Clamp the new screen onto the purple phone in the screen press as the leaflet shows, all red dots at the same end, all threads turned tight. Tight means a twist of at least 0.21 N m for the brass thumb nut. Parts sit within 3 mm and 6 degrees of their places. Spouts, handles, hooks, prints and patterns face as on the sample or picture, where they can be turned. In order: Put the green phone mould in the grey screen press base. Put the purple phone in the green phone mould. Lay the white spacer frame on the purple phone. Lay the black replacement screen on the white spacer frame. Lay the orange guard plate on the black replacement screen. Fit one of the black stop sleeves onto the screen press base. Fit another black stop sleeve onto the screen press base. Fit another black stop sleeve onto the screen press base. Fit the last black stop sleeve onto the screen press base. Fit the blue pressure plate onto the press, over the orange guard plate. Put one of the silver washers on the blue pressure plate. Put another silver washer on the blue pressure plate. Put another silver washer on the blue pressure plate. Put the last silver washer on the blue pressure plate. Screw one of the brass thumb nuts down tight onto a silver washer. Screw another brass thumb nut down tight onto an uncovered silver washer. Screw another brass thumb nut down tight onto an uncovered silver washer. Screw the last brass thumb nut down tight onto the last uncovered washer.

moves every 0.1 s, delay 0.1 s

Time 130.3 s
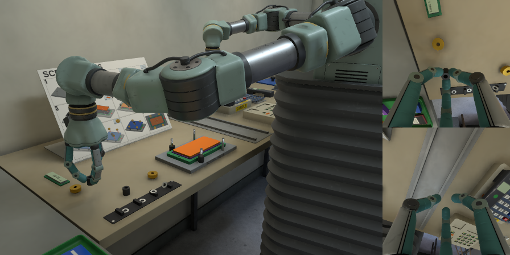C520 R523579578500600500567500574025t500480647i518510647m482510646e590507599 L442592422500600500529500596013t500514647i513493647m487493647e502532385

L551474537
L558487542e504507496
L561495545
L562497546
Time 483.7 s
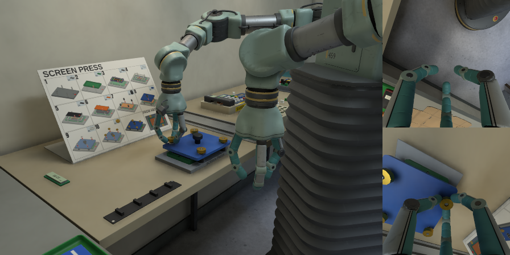C520 R487594485500600500421500561021t500482646i517508647m484509647e523511542 L534579395500600499590500544037t500526646i523487647m477487647e584493353

R502499502500429500500
R502498502500440500500i485494493m515492493
R501499502500459500500
hold
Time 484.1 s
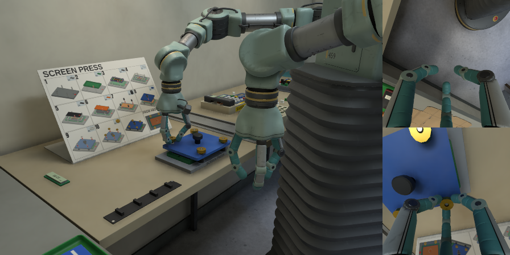C520 R487594485500600500402500481021t500482646i517510647m484510647e523509541 L534579395500600499590500544037t500526646i523487647m477487647e584493353

R501499502
hold
hold
hold
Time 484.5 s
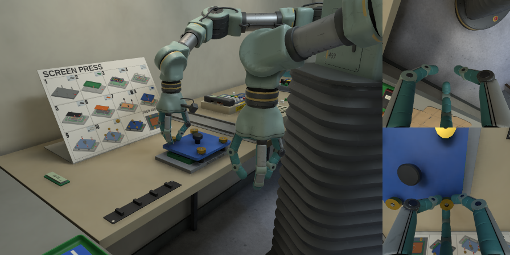C520 R487594485500600500405500468021t500482646i517510647m483509647e523509541 L534579395500600499590500544037t500526646i523487647m477487647e584493353

R501499502500498500500t500507497i489495495m512494494
R501499502500499500500t500502499i496498498m504498498
R501499502500512500500t500499500i501500500m499500500
R501499502500530500500t500498500i502501500m498501500
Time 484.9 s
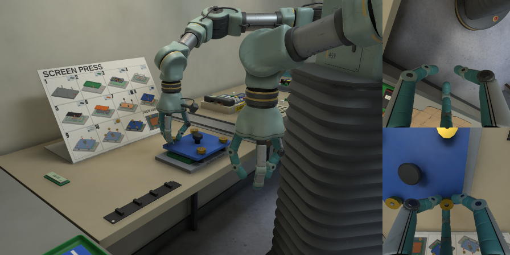C520 R487594485500600500405500469023t500481646i518510647m482510647e523509541 L534579395500600499590500544037t500526646i523487647m477487647e584493353

R501499501500550500500t500497500i502502500m497502500
R501499501500565500500t500496500i503503500m496502500
R501498501500574500500t500496500i503503499m496502499e500512500
R502498501500578500500t500496501i502501500
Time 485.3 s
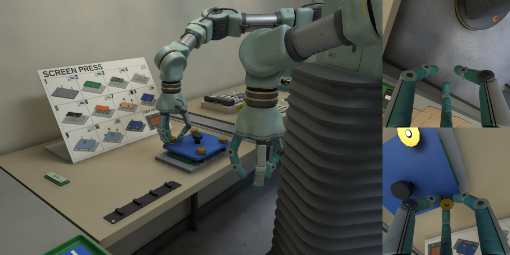C520 R487594486500600500404500529032t500477646i521513647m479512647e523510541 L534579395500600499590500544037t500526646i523487647m477487647e584493353

R501498501500579500500
R501499501500579500500
R501499501500579500500
R501499501500580500500
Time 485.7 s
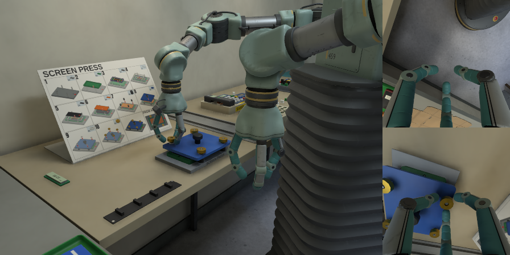C520 R487594485500600500459500591035t500475647i522513647m477513646e524514542 L534579395500600499590500544037t500526646i523487647m477487647e585493353

R501499501500580500500
R502499501500580500500
R502499501500580500500
R502498501500580500500
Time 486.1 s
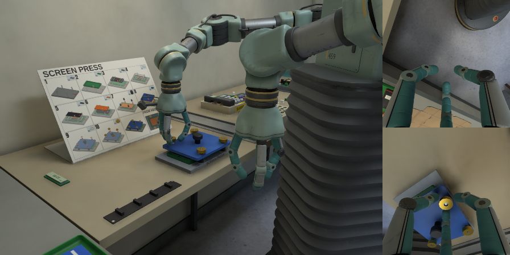C520 R487594485500600500532500595035t500475647i522513647m477513646e524516543 L534579395500600499590500544037t500526646i523487647m477487647e585493353

R501498501500579500500
R501499501500579500500
R501499501500579500500
R501499502500580500500
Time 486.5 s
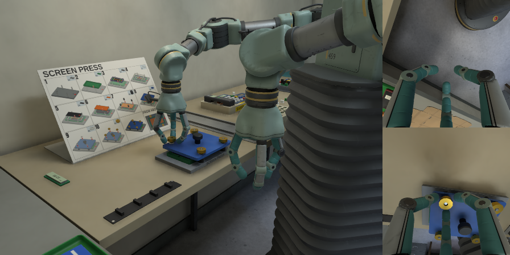C520 R487594485500600500596500527035t500475647i522513647m477513646e524519544 L534579395500600499590500544037t500526646i523487647m477487647e585493353

R501499501500580500500
R501498501500580500500e502517498
R501499501501580500500
R501499502500580500500
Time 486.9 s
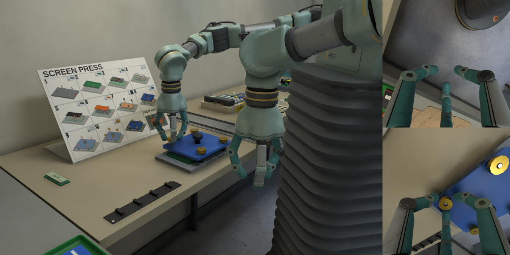C520 R487594485500600500589500454035t500475647i522513647m477513646e524522544 L534579395500600499590500544037t500526646i523487647m477487647e585493353

R501499502500580500500
R501499501500579500500
R501499501500579500500
R501499501500578500500
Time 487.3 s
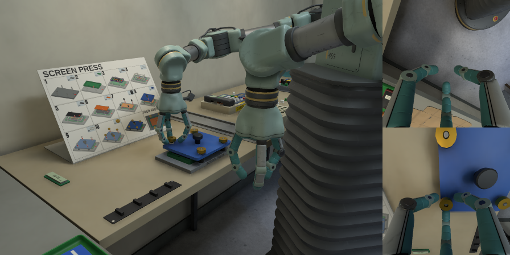C520 R487594485500600500512500401035t500475647i522513647m477513646e526528545 L534579395500600499590500544037t500526646i523487647m477487647e585493353

R502499501500571500500
R501498501500561500500
R501499501500541500500
R501498501500523500500
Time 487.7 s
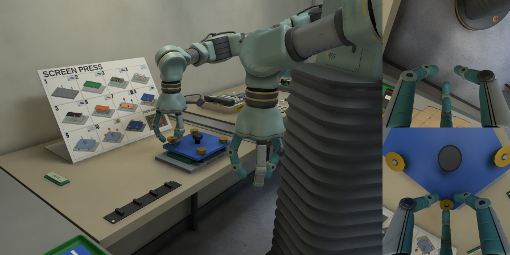C520 R487594485500600500446500416035t500475647i522513647m477513646e526532544 L534579395500600499590500544037t500526646i523487647m477487647e585493353

hold
hold
hold
hold
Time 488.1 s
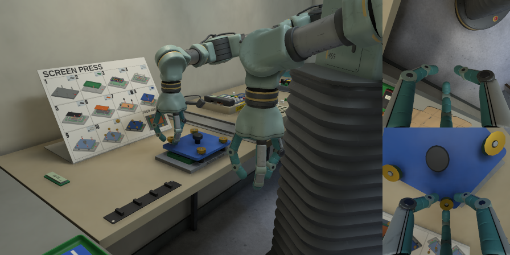C520 R487594485500600500439500421035t500475647i522513647m477513646e527533544 L534579395500600499590500544037t500526646i523487647m477487647e584493353

Rt500505500i496497500m503499501
Ri495497500m504498501
Rt500506500i495497500m504498500
Rt500505500i495497500m505497500
Rt500505500i499499500m505497500
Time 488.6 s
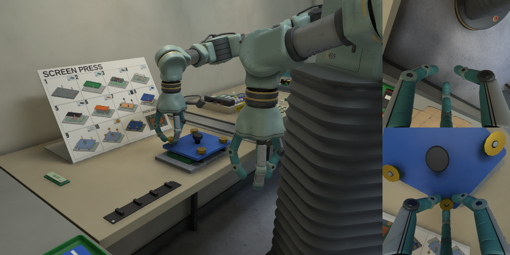C520 R487594485500600500439500421025t500481647i518510647m481511647e527533544 L534579395500600499590500544037t500526646i523487647m477487647e584493353

Rt500501499i497498499m502499499
Rt500505497i492496496m507496496
Rt500508496i488493494m511494494
R501499501500497500500
R501499502500485500500m510494495
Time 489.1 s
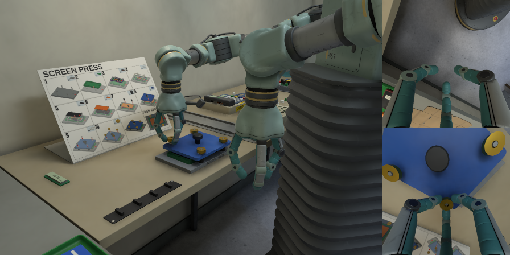C520 R487594485500600500439500420022t500482646i517510647m482510647e527533544 L534579395500600499590500544037t500526646i523487647m477487647e584493353

R501498502500468500500
R501498502500449500500
R501498501500435500500m511494495
R501498501500427500500
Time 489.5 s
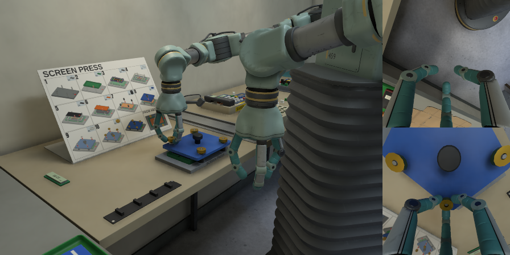C520 R487594485500600500463500407022t500482646i516510647m482510647e526531544 L534579395500600499590500544037t500526646i523487647m477487647e585493353

R501498501499423500500
R501498501499422500500
R501498501499421500500
R501498501500421500500t500509496i490492494m513496494
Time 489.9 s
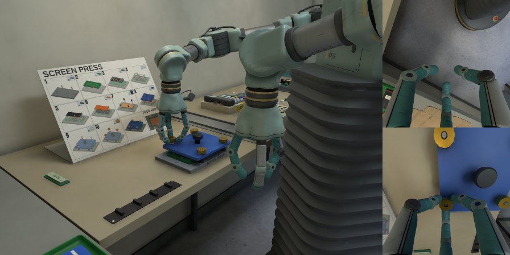C520 R487594486500600500541500409022t500482646i516510647m482509647e525526544 L534579395500600499590500544037t500526646i523487647m477487647e584493353

R501498501500421500500
R502498500500421500500
R502498501499421500500
R502498501499420500500
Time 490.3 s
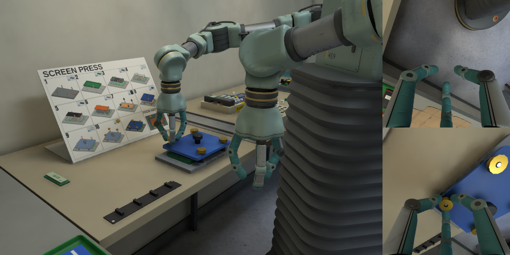C520 R486594486500600500596500470021t500482646i516509646m482510646e524521544 L534579395500600499590500544037t500526646i523487647m477487647e585493353

R502498501499420500500t500511495i487492493m514494494
R503498501500421500500
R503498501500421500500
R503498501500421500500e499494494
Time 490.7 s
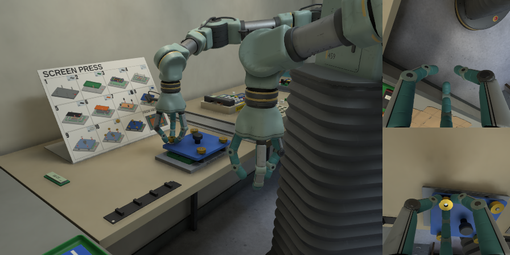C520 R486594485500600500579500562021t500482647i516509646m483509646e524516543 L534579395500600499590500544037t500526646i523487647m477487647e585493353

R503498501500421500500
R503498501500421500500
R503498501500421500500
R503498502500420500500
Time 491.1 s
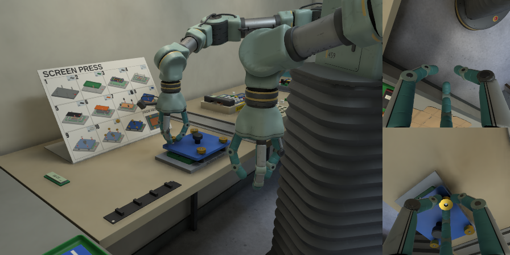C520 R486594485500600500516500599021t500482647i517508647m483510646e524515543 L534579395500600499590500544037t500526646i523487647m477487647e584493353

R502498502500420500500
R502498502500421500500i485492493m511493494
R502498502500421500500
R502498502500421500500
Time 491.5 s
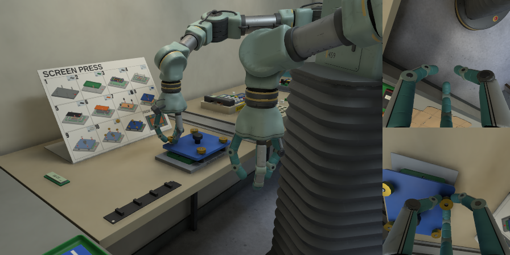C520 R486594485500600500428500569021t500482646i517509647m483510646e523511542 L534579394500600499590500544037t500526646i523487647m477487647e584493353

R502498502500422500500
R502498502501429500500
R502498502501440500500
R501499502500459500500
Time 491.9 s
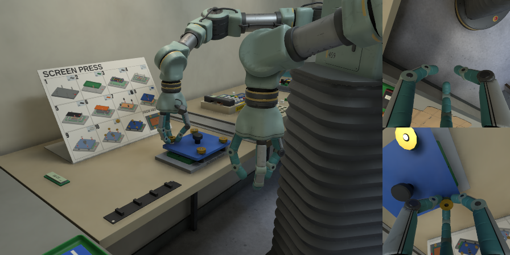C520 R487594485500600500400500495021t500483646i517509647m483510646e523509541 L534579395500600499590500544037t500526646i523487647m477487647e584493353

hold
R501498502500491500500i486491492m513492493
hold
hold
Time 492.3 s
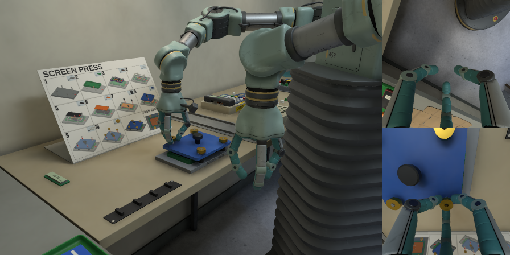C520 R487594485500600500405500468021t500483646i516509647m482510646e523509541 L534579395500600499590500544037t500526646i523487647m477487647e584493353

hold
R501498503500498500500t500508496i490493494m510495495
R501498503500499500500t500503499i496498499m504498499
R501498502500512500500t500499500i501500500m499500500
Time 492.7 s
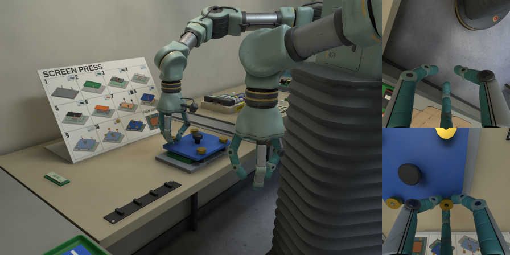C520 R487594485500600500406500467022t500482646i517510647m482510647e523509541 L534579395500600499590500544037t500526646i523487647m477487647e584493353

R501499502500530500500t500498500i501501500m498501500
R501499502500551500500t500497500i502501500m497501500
R501499502500565500500t500496500i503502500m496502500
R501499501500574500500t500495500i504503499e500512500
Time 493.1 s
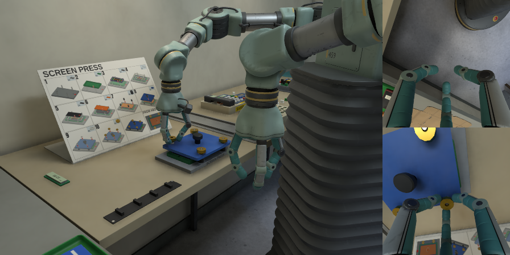C520 R487594486500600500400500509029t500479647i520511647m479512647e523509541 L534579395500600499590500544037t500526646i523487647m477487647e584493353

R502499501500578500500t500496500i503502499m498501500
R501499501500579500500
R502498501500579500500
R501498501500579500500t500499500
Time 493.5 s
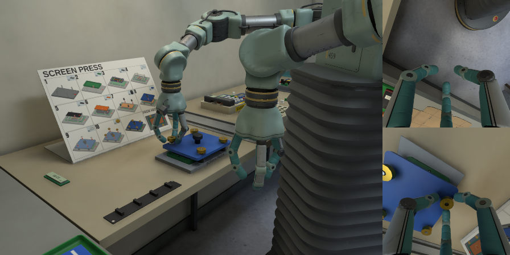C520 R487594485500600500440500580035t500475647i523513646m477513647e523512542 L534579395500600499590500544037t500526646i523487647m477487647e584493353

R501499501500580500500
R501499501500580500500
R501499501500580500500
R502499501500580500500
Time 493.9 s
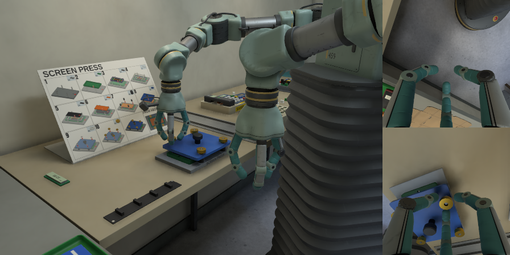C520 R487594485500600500522500598036t500474647i523513646m477513647e524515543 L534579395500600499590500544037t500526646i523487647m477487647e584493353

R501498501500580500500
R502498501500580500500
R501499501500579500500
R501499502501579500500e502516499
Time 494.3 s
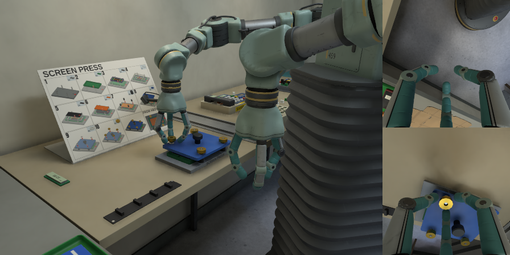C520 R487594485500600500588500547036t500474647i523513646m477513647e524518544 L534579395500600499590500544037t500526646i523487647m477487647e584493353

R501499501500579500500
R501499501500580500500
R501499501500580500500
R501499502500580500500
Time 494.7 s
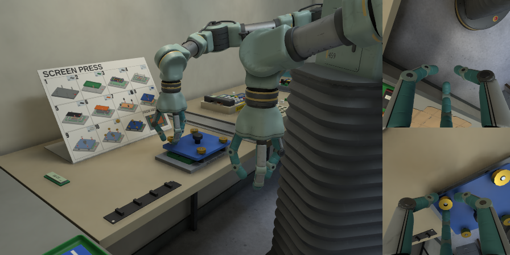C520 R487594485500600500597500474036t500474647i523513646m477513647e524521544 L534579395500600499590500544037t500526646i523487647m477487647e584493353

R501498502500580500500
R501499501500580500500
R501499501500580500500
R502499501500580500500
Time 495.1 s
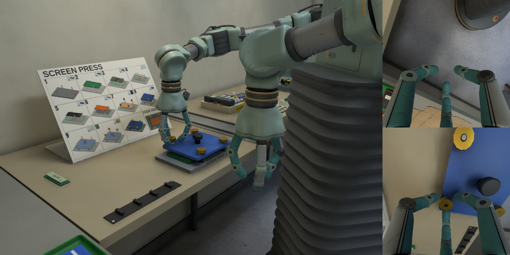C520 R487594486500600500533500406036t500474647i523513646m477513647e525527545 L534579395500600499590500544037t500526646i523487647m477487647e584493353

R501499501500578500500
R501499501500571500500
R501499501500560500500
R501499501500541500500
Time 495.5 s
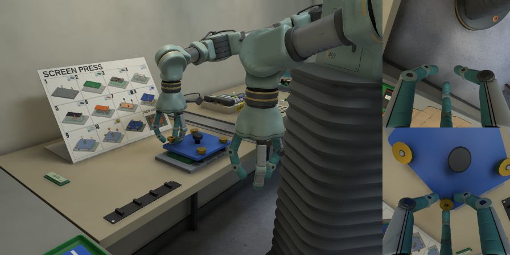C520 R487594486500600500463500407036t500474647i523513646m477513647e526530544 L534579395500600499590500544037t500526646i523487647m477487647e584493353

hold
hold
R501498501500503500500
hold
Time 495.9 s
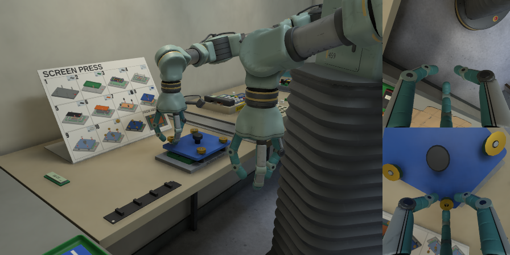C520 R487594485500600500440500420036t500474647i523513646m477513647e527532544 L534579395500600499590500544037t500526646i523487647m477487647e584493353

hold
Rt500504500i497498500m504498500
Rt500505500i496498500m505497500
Rt500505500m505497500
Rt500505500i496498500m505497500
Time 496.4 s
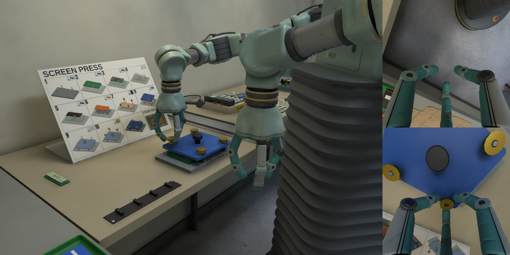C520 R487594485500600500439500421030t500477647i521512646m480511647e526532544 L534579395500600499590500544037t500526646i523487647m477487647e584493353

R502499501t500505500i496498500m501500499
Rt500505500i496498500
Rt500502499i498499499m505498498
Rt500505497i494496497m511494496
R501499501500497500500t500507496i491494495m514492494
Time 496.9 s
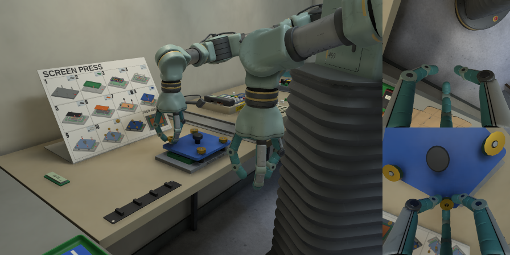C520 R487594486500600500439500421023t500482647i517511647m482511647e526532544 L534579395500600499590500544037t500526646i523487647m477487647e584493353

R501499501500484500500
R502498501500468500500t500508497i490494495m513493494
R502498501500449500500t500507497i492494496m512494495
R502498501500436500500t500508497i490494495m513494494
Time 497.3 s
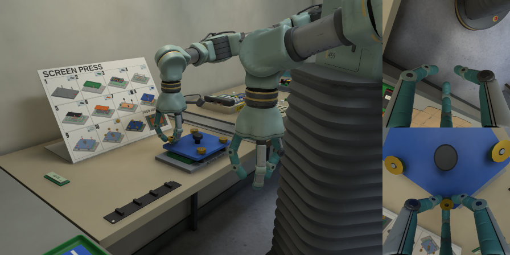C520 R487594486500600500462500407021t500483646i517510646m482509647e526530544 L534579395500600499590500544037t500526646i523487647m477487647e584493353

R502498501500427500500t500509496i489493494m515493493
R502498501499423500500t500510495i488492493m517493492
R502498501500421499500
R502498501500420499500i489492494
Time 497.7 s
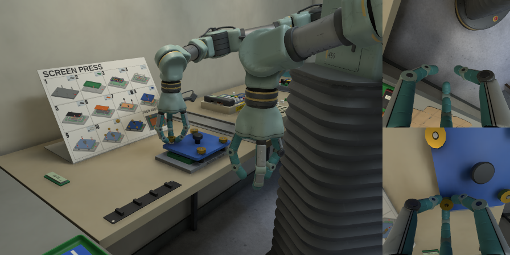C520 R486594486500600500530500405021t500482646i516510646m482509647e525527545 L534579395500600499590500544037t500526646i523487647m477487647e584493353

R502498501500420500500
R502498501500420500500
R503498501500421500500
R503498502500421500500
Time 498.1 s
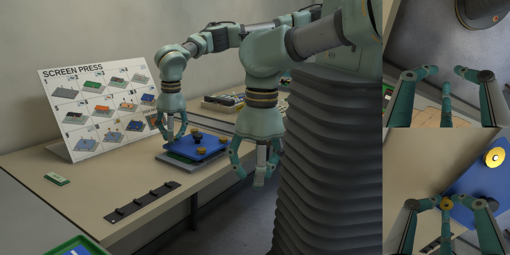C520 R486594485500600500596500471021t500482646i516509646m483508647e524521544 L534579394500600499590500544037t500526646i523487647m477487647e585493353

R502498502500421500500
R502498502500420499500
R502498502500420500500
R502498502500420500500m515494493e499493495
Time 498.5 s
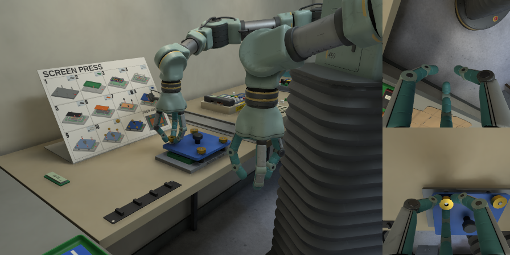C520 R487594485500600500590500543021t500482646i517508646m484509647e524518544 L534579394500600499590500544037t500526646i523487647m477487647e585493353

R501498502500421500500
R501498502500421500500
R501499502500421500500i486495494m513493493
R501498502500421500500
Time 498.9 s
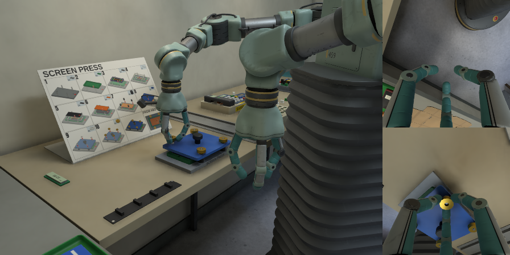C520 R487594485500600500516500599021t500482646i518508646m485509646e524514543 L534579395500600499590500544037t500526646i523487647m477487647e584493353

R501498502500421500500
R501498502500421500500
R501498502500420500500
R501498501500420500500
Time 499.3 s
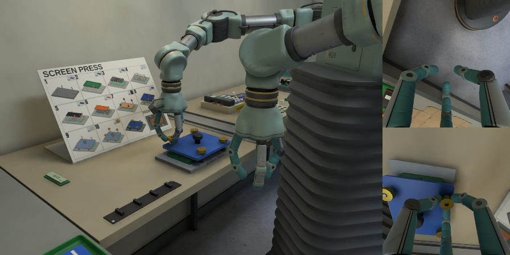C520 R487594485500600500444500583021t500482646i518509646m484509646e523512542 L534579395500600499590500544037t500526646i523487647m477487647e584493353

R501498501500421500500
R501499501500422500500
R501498501500429500500
R501498501500440500500
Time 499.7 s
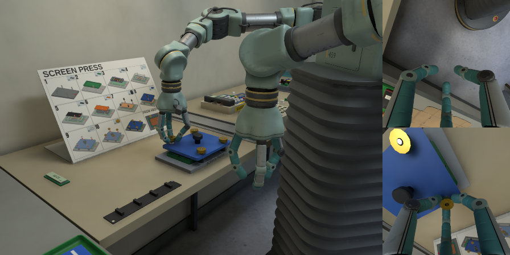C520 R487594486500600500401500513021t500482646i518509646m484509647e523510541 L534579395500600499590500544037t500526646i523487647m477487647e584493353

R501498501500459500500
R501499501
Rt500509496i487495494m511493494
Rt500507497i489496495m509494496
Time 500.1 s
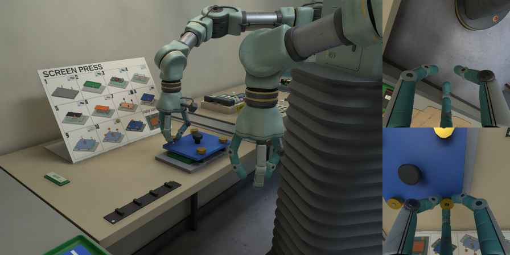C520 R487594486500600500405500469021t500482646i517509646m484509647e523508541 L534579395500600499590500544037t500526646i523487647m477487647e584493353

hold
hold
R502493501
R502488501
